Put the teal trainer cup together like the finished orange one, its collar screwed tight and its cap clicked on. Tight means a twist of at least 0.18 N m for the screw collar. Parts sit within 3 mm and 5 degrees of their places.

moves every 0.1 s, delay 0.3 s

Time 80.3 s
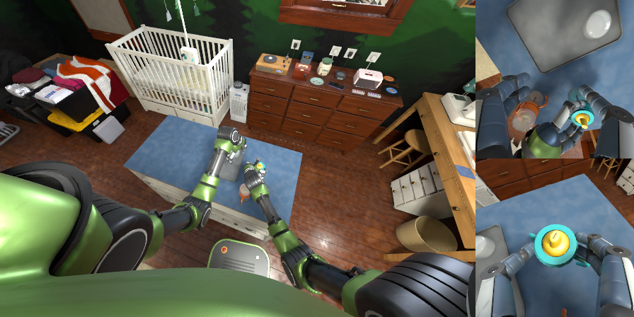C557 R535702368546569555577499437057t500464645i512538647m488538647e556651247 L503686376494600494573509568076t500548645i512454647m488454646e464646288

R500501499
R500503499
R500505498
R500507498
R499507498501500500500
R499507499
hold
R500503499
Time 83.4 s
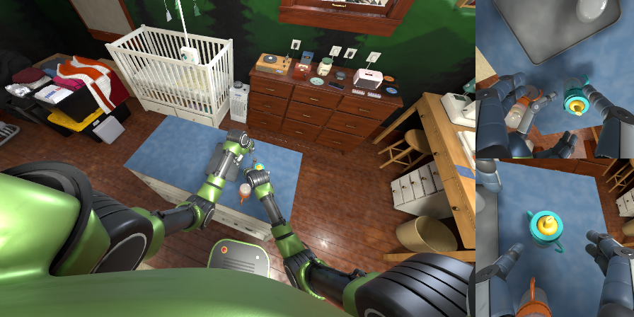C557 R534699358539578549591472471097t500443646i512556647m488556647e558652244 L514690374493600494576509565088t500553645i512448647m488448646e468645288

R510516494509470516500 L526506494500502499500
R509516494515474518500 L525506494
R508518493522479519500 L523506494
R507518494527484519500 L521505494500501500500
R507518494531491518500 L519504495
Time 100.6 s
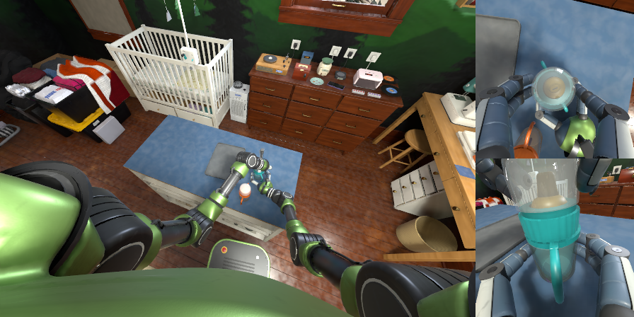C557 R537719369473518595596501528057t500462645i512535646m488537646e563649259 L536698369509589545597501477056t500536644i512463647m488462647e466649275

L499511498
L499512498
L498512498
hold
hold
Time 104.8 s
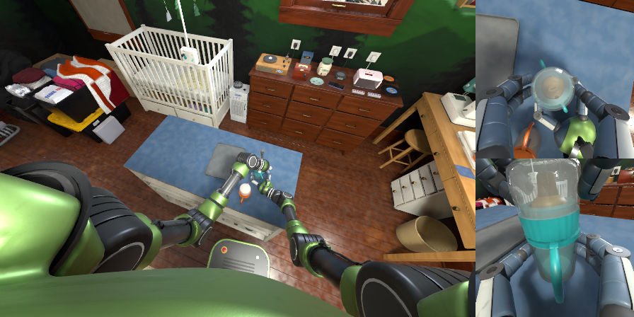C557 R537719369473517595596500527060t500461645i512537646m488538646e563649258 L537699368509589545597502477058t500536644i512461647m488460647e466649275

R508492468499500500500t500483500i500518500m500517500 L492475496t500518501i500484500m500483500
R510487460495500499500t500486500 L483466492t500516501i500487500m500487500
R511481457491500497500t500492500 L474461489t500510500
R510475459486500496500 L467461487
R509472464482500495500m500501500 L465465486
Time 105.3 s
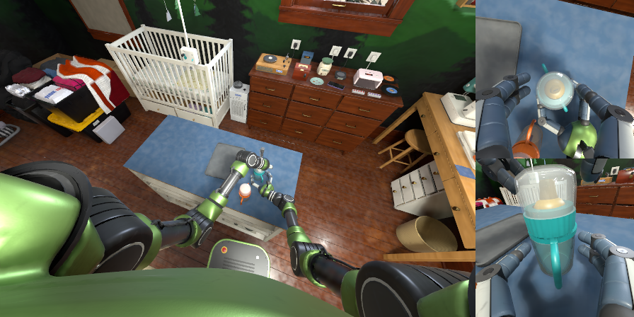C557 R538718364473518595596500527073t500454645i512544646m488544647e563651249 L536695368510589545597501477072t500544645i512455647m488454647e466649275

R507475473483500495500 L471473488
R506481481487501496500 L479481492
L488490496
R502495495
hold
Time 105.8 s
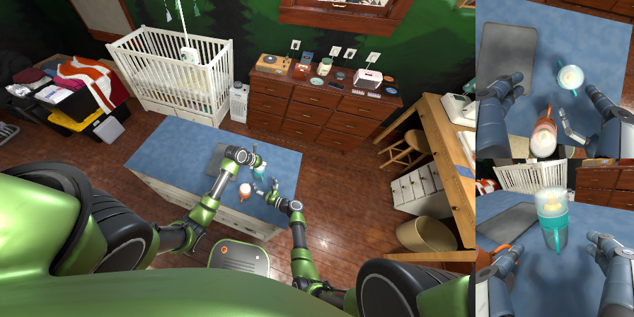C557 R542709347474538589596501528097t500443645i512556646m488556647e559652225 L524679364510589545597501477096t500557645i512444647m488444647e461651270

hold
hold
hold
R499500499
hold
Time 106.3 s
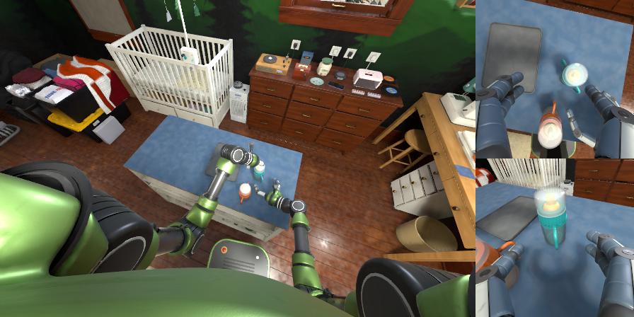C557 R544707344476544587596500527097t500443645i512556646m488557647e558651221 L521677362509589545597501477096t500557645i512444647m488444647e459651268

L500499499
hold
hold
hold
hold
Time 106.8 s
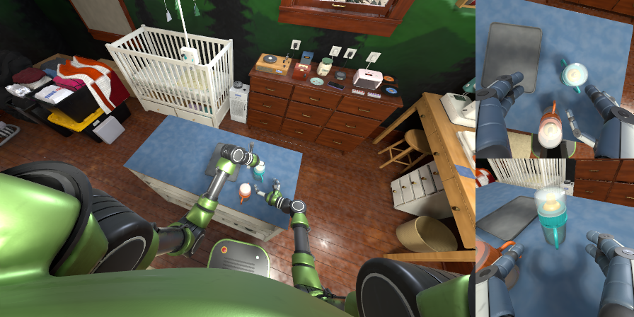C557 R543707344476544587596500527097t500443645i512556646m488557647e559651221 L521677362509589545597502477096t500557645i512444647m488444647e460651268

hold
hold
hold
hold
hold
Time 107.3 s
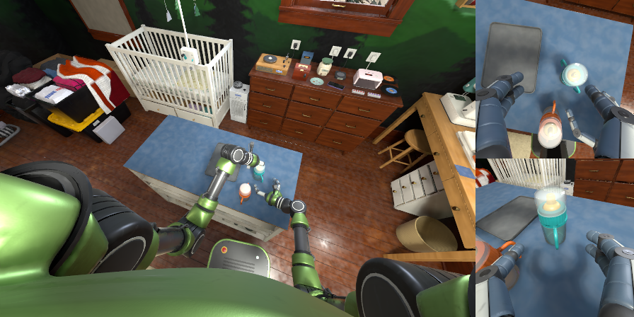C557 R543707344476544587596500527097t500443645i512556646m488557647e559651221 L521677362509589545597502477096t500557645i512444647m488444647e460651268

done
